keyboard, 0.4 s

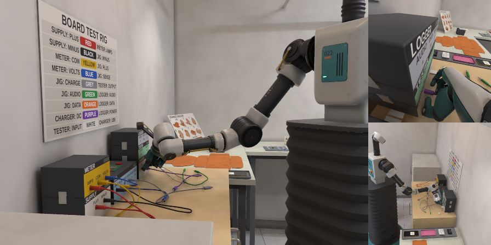R -162 293 1247, -51 86 11, 22 0 98, 16, tips 16 25 107, 17 69 108, 7 43 70, -10 41 60, -22 40 54. Base. Camera 1198, 0 8 100, 100 1 0

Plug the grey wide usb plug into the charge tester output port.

> d26 r20 s4 x2 middle 0 0 1 ring 0 -1 3 little 0 0 2
